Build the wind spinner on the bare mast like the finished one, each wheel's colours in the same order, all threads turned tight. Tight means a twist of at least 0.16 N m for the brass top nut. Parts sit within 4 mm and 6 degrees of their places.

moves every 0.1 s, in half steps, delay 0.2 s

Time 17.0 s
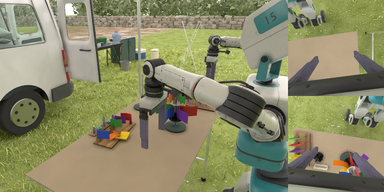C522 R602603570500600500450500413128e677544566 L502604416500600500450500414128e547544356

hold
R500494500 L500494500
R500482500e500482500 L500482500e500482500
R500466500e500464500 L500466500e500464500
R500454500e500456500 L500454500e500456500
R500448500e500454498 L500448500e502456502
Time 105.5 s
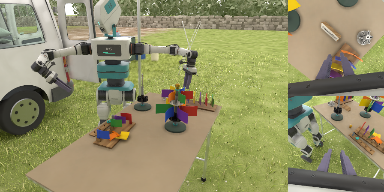C522 R359627608569570515522500402031e301575672 L584637642490599502460494591030e563573710

L575502515507468485500
L575502515507470487500
L575504515509470487500
L573508515509468485500
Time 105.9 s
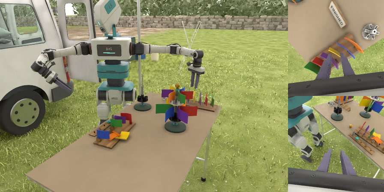C522 R359627608569570515522500402031e301575672 L601638645499600506438495578030e564571705

L573514515509468485500
L573522515509468487500
L569532513507470487500
L549542509505480490500
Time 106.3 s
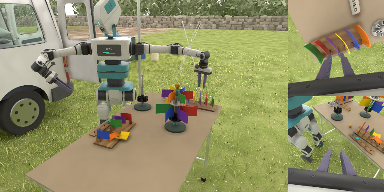C522 R359627608569570515522500402031e301575672 L617640649505599513420496560030e563570694

L526544504504490494500
L510526501
L504508500
hold
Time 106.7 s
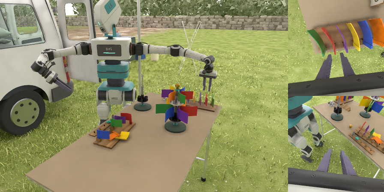C522 R359627608569571515522500402031e301575672 L626648651508598518413498549030e562571684

hold
L500518500500500498489
L500538500
L500544502
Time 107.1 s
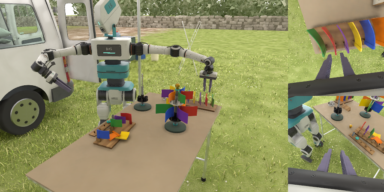C522 R359627608569570515522500402031e301575672 L626649650509598518413499549030e562571684

L500538500
L500522500
hold
hold
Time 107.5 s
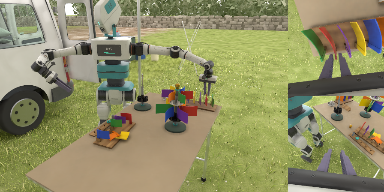C522 R359627608569571515522500402031e301575672 L626658651510598518413499549019e561573681

hold
hold
hold
L500500500500500500481
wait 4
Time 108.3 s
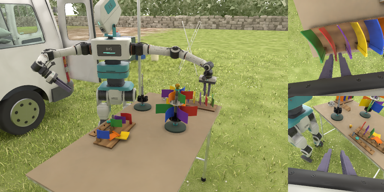C522 R359627608569570515522500402031e301575672 L626658651510598518413500549019e561573682

hold
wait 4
L500474500
L498444498
L490418499
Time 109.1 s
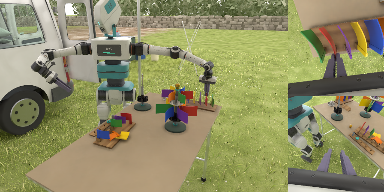C522 R359627608569571515522500402031e301575672 L626658651510598518413499549005e561572683

L480404497500498500500
L462402497500496500500
L446406496500494502500
L433414495500492502500
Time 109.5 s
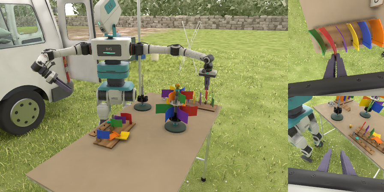C522 R359627608569570515522500402031e301575672 L623639650510598517412500548005e563569693

L423424493500492502500
L413434490502492500500
L407444490502490502500
L405460490500490504500
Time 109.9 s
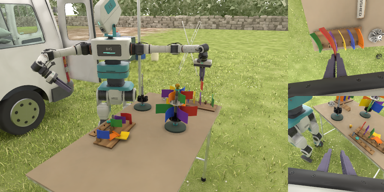C522 R359627608569570515522500402031e301575672 L608620649509598517410501543005e564569701

Re498500500 L407474488500492504500e499480518
L403484489500492502500e497470518
L391490487500492502500e499476510
L387496488500492504500e498486504
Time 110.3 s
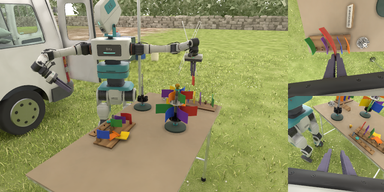C522 R359627608569571515522500402031e301575672 L588612646508598518407501537005e564566705

L387504488500490504500
L387510488500490504500
L387514488500492504500
L387518488500492504500
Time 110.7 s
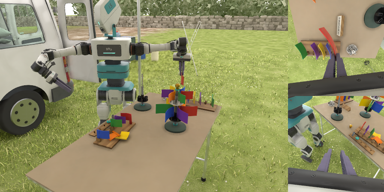C522 R359627608569571515522500402031e301575672 L564611643507598517405502531005e564564704

L389520488500492502500
L389520488500492502500
L389520488500492504500
L389520490500492504500
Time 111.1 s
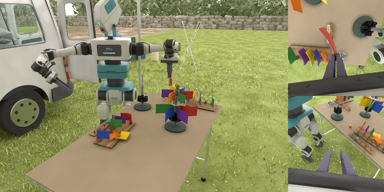C522 R359627608569571515522500402031e301575672 L540615641506598517403502525005e564566695

L391522489500492502500
L393524487500492502500
L393528487500492502500e479516421
L397536489498492502500e469518422
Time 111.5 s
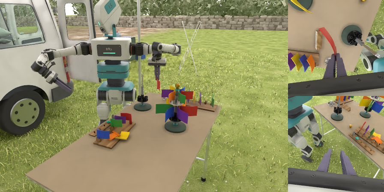C522 R359627608569571515522500402031e301575672 L516620638504598517402501519005e561571679

L403544489498492502500e467524428
L427550493
L462552495
L486540499498498502500
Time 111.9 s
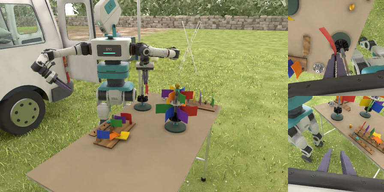C522 R359627608569571515522500402031e301575672 L494628636503598517401500514005e554575663

L496516500
hold
hold
hold
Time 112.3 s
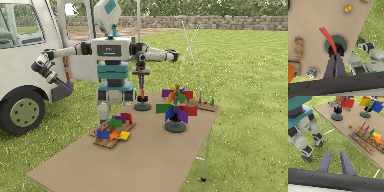C522 R359627608569571515522500402031e301575672 L491635635502599517401500513005e553577663

L500502500
L500508500
L500510500502500498500
L500510500
L500510500500500500500
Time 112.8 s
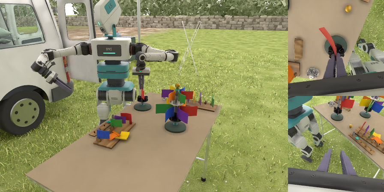C522 R359627608569570515522500402031e301575672 L491636635502598517401500513005e553578662

L502510500
L502510500
L500510500
L500510500
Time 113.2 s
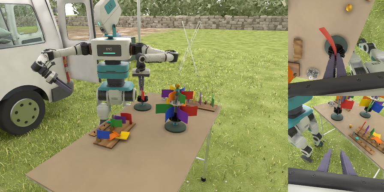C522 R359627608569570515522500402031e301575672 L491638635502598517401500513005e553578663

L500510500
L500510500
L500510500
L500510500
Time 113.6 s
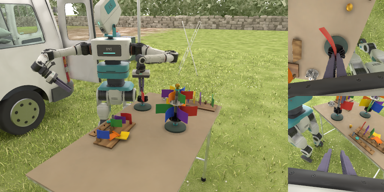C522 R359627608569570515522500402031e301575672 L491641635502598517401500513005e553579663

L500510500
L500508500
hold
hold
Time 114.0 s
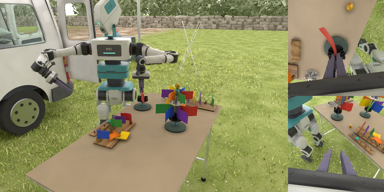C522 R359627608569570515522500402031e301575672 L491643635502598517401500513005e553580663

L500500500500500500515
hold
hold
hold
hold
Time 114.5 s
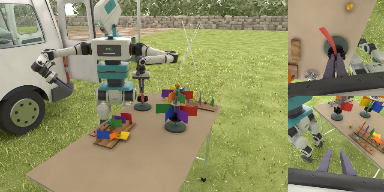C522 R359627608569570515522500402031e301575672 L491643635502598517401500513018e553580663

hold
L500474496
L503448492
L526434492500502500500
L556434498500506500500
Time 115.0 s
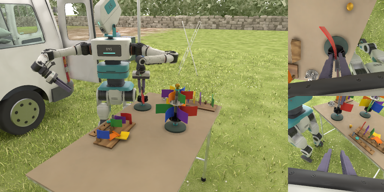C522 R359627608569570515522500402031e301575672 L491639635502598517401500513020e553578663

L583452506500508500500
L599476515502508500500
L606492519502510500500
L606500519502510500500
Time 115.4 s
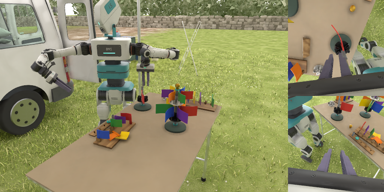C522 R359627608569570515522500402031e301575672 L505627635503599517402500517020e559572676

L604506519502508498500
L604510521500510498500
L606512521500510500500
L606512521500510500500
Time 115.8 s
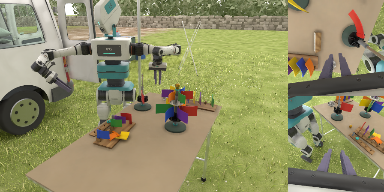C522 R359627608569570515522500402031e301575672 L528628639504598518403500524020e564567694

L604512519500510498500
L604512521502510498500e499490542
L604510521500510498500
L606512519500510498500
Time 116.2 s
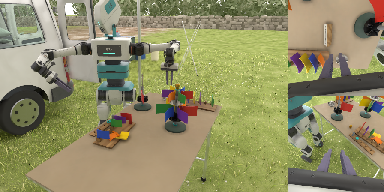C522 R359627608569570515522500402031e301574672 L552630644505598518405499531020e563563707

L606514521502510498500
L604512519500510500500
L604512519500510500500
L604514521500510498500
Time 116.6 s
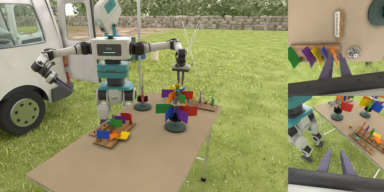C522 R359627608569570515522500402031e301574672 L575633649506598518408499538020e563560711

L604520519500510498500e501508490
L602524519500508498500e504514478
L597532517500508498500
L587542514500510498500
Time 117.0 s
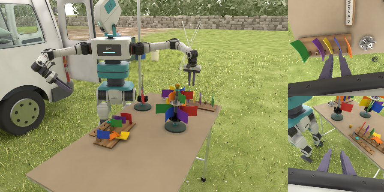C522 R359627608569571515522500402031e301575672 L599637654507598518410498544020e563562709

L559548510
L530546504
L510528497500502498500
L502510498
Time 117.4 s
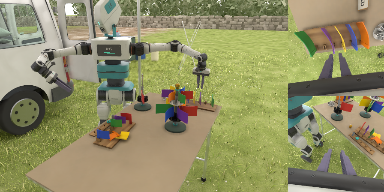C522 R359627608569571515522500402031e301575672 L614645657508598518412498548020e564564703

hold
hold
L498520498
L498538498
